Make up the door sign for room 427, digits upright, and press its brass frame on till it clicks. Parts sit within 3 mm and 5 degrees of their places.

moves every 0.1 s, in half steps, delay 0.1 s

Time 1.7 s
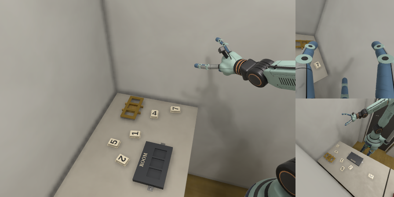C542 R571620449459529586588488546142t500418647i571541647m429541647e624568320

hold
B504500500
B515501500
B531502500
B544502500
B554503501
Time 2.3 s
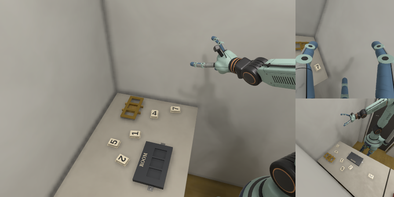C542 R565620453459529586588488546142t500418647i571541647m429541647e619568323

B558503501
B559503500
B552503500
B543503500
B531502501
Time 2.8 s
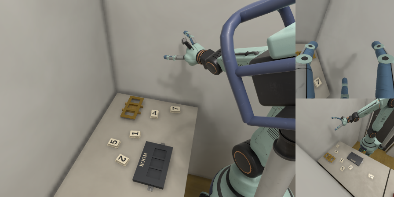C542 R537620469459529586588487546142t500418647i571541647m429541647e593568339

B515501500
hold
hold
hold
hold
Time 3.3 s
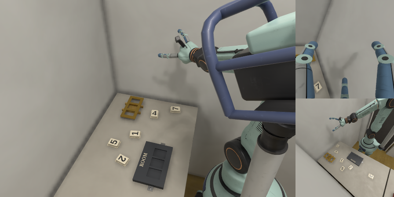C542 R533620471459529586588488546142t500418647i571541647m429541647e586568343

hold
hold
hold
R486522499485504503500t500507500i494497500m506497500
R473546498467508506500t500512500i490494500m510494500
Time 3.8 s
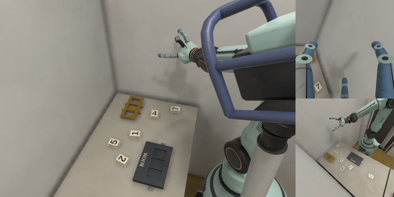C542 R532622471459532586588490546142t500420647i569540647m431540647e586567344

R463566501445516504500t500511500i490494500m510494500
R462574500432522501500t500509499i491495499m509495499
R458584497426526502500t500506500i491495500m509495500
R458590497425530503500t500505500i490495500m510495500
R462596500428532503500t500505500i490494500m510494500
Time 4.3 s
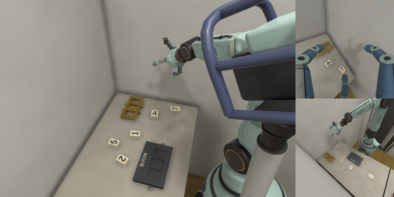C542 R522644471473576559596516523109t500435647i553531647m447531647e578567362

R466598501434532505500t500507500i490494500m510494500
R467606499447536508500t500508500i490494500m510494500
R470612499461540507500t500508500i490494500m510494500
R471618497468542505500t500508500i490494500m510494500
R474622500472542500500t500509500i491495500m509495500
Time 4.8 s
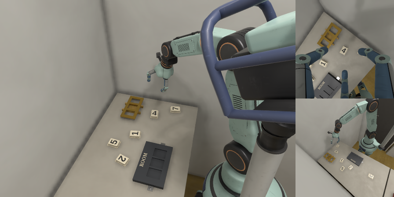C542 R513674469483595526595523479077t500447647i538522647m462522647e563575386

R476626501468540492500t500508500i495497500m505497500
R479628501465538487500t500511500i497498500m503498500
R486626501470536486500t500504499i493496498m507496498
R490622500477530487500t500520495i474485489m526485489
R494592501488520493500t500504499i496498499m504498499
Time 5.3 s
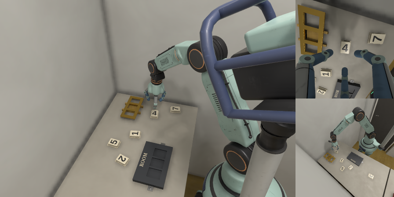C542 R509708469499600502583502444046t500462645i524514644m476514644e547594409

R497560500497512497500t500501501i508505502m492505502
R500526500500504500500i514508505m486508505
R501508498
hold
hold
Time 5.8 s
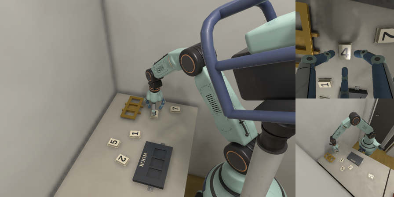C542 R509716469500600500580500440056t500463646i531518647m469518647e545598412

R500512500
R501528498
R500534497
R498532499
R500524500
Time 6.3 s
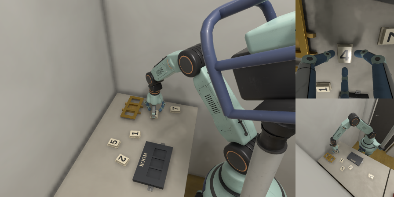C542 R509723469500600500580500440056t500463646i531518647m469518647e543601414

R500516500t500505500i495497500m505497500
R500510500t500511500i490494500m510494500
R500506500t500511500i490494500m511494500
Rt500512500i489494500m511494500
Rt500501499i496497498m503498498
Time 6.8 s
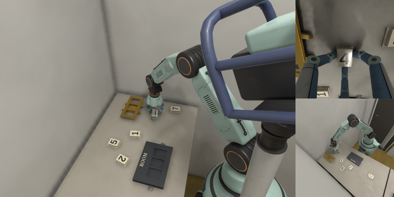C542 R509725469500600500580500440041t500471648i525515648m476514648e542603415

Rt500504497i492494496m507496496
Rt500508496i488492494m511494494
R500502500t500508497i490493495m509495496
R500502500t500509497i489492495m510495496
R500488497500496500500
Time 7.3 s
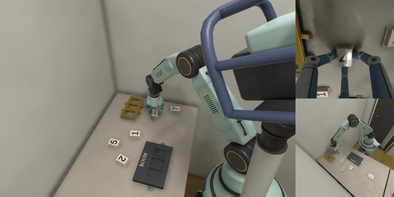C542 R509725469500600500580500440040t500471646i524515646m477513646e542603415

R500464490503488503500
R500448462508474506500
R501448423515458510500
R500458392517450511500
R501468379514450509500i490491496
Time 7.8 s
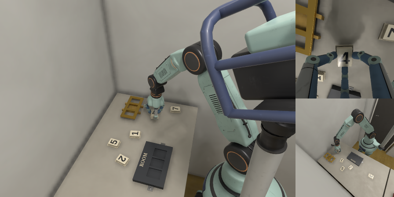C542 R509715457494599508592509461039t500471646i524515646m478513646e546592406

R500478376509454502500
R500484376503456497500
R499488375497456495500
R498492377495458493500t500509497m508494497
R498496379495460493500
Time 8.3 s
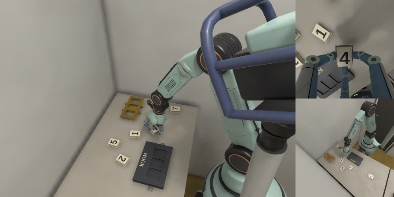C542 R508710421490599509599510506039t500471646i524514647m478513646e553577383

R498498377495458491500
R498500377496456489500
R497502374496454486500i491491495m507494497
R496506375497452485500
R497512381498450483500
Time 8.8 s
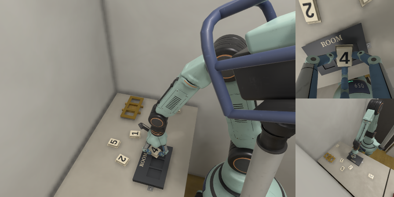C542 R508710390497600504590501543039t500471646i524514646m478513646e555574373

R496520404499454486500
R498528439499462489500
R499530473498478493500
R499522492
R498512499499498502500
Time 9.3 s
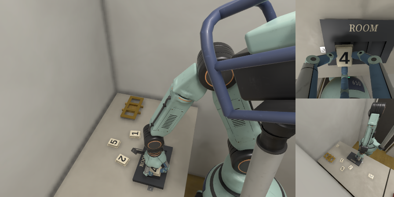C542 R508716372505600505572493569039t500471646i524514646m477513646e546577367

hold
hold
Ri492490496m507495497
hold
R500504500502502501500
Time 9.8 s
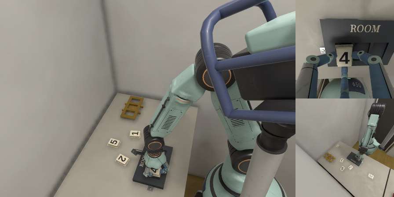C542 R508717372504600504571494570039t500470646i524513646m478512646e545577368

R503514497503504503500
R503518497503504503500
R501514498
R498506499
R495502496
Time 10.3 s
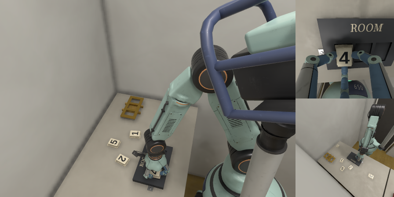C542 R508720372503600506573494568039t500470646i524513646m478512646e543579367

R495502496497500503500m506495498
R500506500495500506500
R502506501495500509500t500511496m505495498
R502504501t500510497
R502500501499500502500t500505499i496495498m503498499
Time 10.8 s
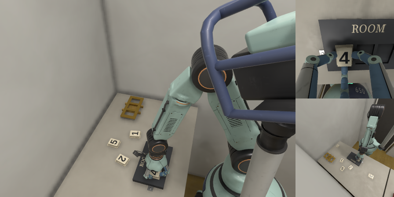C542 R507721372499600503573499568039t500471646i524513646m477512646e543579368

Rt500499500i499500500m501500500
Rt500498500i502501500m498501500
Rt500498500i502501500m497502500
Ri502501500m498501500
hold
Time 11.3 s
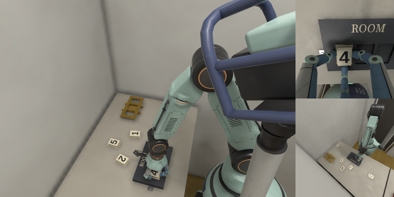C542 R508721372498600503573499568045t500468647i527515647m475514646e543579368

Ri501501500m497502500
Ri501501500
hold
hold
R500484500
R496466502499502502500t500496500i504503500m496503500
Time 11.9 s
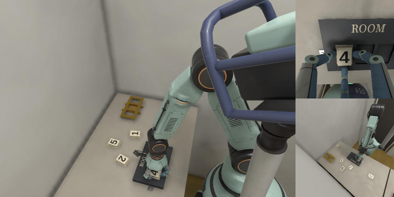C542 R508720372499600503573499568048t500468647i528516647m472516646e544578368

R473444514498506506500
R446434528498510509500
R423450540500514513500
R407474548502514517500t500499500
R401494551501514514500
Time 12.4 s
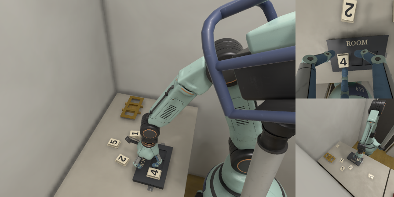C542 R495707378491600503579506562057t500464647i532518647m468518646e552575368

R399508551501514506500
R403528550496514489500
R413544543493512477500
R443550528495510481500
R476542511498506490500
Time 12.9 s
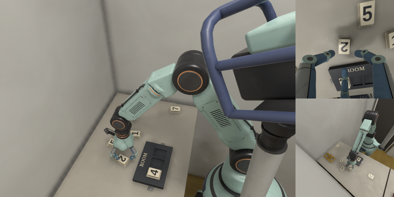C542 R469715392499600500586501551057t500463647i532519647m468518646e529590376

R496524502
hold
hold
hold
R498512499
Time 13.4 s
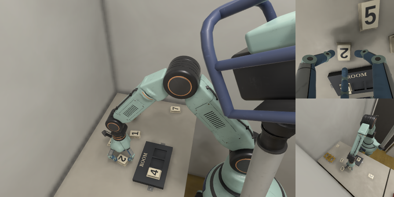C542 R468718392500600500587500550057t500463647i532519647m468518646e526592377

R498522496
R500526497
R500526500
R500520500
R500512500t500506500i495497500m505497500
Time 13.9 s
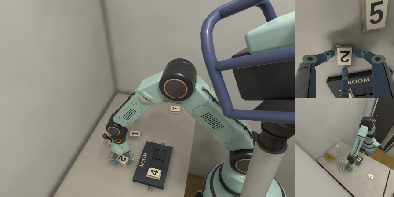C542 R468724392501600500587500550057t500463647i532519647m468518646e524595378

R500508500t500512500i490494500m510494500
R500506500t500513500i490494500m510494500
Rt500513500i489494500m510494500
Rt500503499i497497499m502499499
Rt500505497i492494496m506496497
